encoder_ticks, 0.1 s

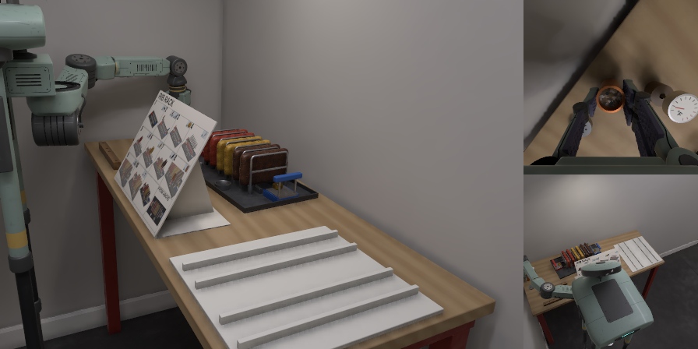R joints -79 106 97 69 76 83 -32, 694 458 34, 9 8 -99, 68 -74 0, 36. Torso joints 614. Base. Camera 173 -1331 505, 42 84 -34, 90 -43 5
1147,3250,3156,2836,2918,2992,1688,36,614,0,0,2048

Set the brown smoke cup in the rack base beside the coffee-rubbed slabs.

1146,3257,3151,2837,2913,2999,1693,27,614,0,0,2048
